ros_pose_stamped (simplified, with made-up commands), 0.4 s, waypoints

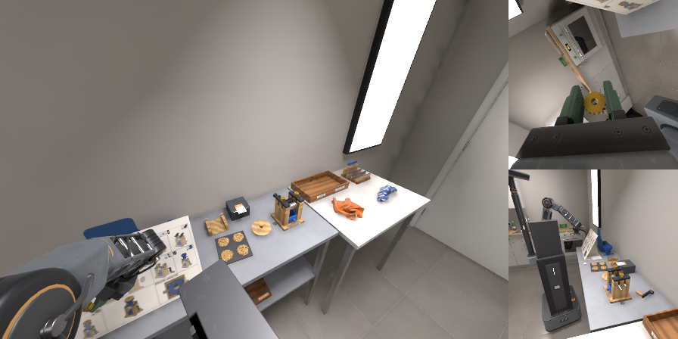R 68 -347 263, 83 -16 -54, -45 38 -81, 33. Base. Head -130 29. Camera -120 96 772, -56 -67 -49, -77 64 0
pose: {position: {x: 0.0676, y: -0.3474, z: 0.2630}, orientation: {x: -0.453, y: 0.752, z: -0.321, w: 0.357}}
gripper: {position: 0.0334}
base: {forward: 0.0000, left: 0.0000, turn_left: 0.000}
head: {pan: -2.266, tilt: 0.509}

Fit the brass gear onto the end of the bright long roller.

pose: {position: {x: 0.0676, y: -0.3474, z: 0.2629}, orientation: {x: -0.453, y: 0.752, z: -0.321, w: 0.357}}
gripper: {position: 0.0007}
base: {forward: -0.0135, left: 0.0000, turn_left: 0.002}
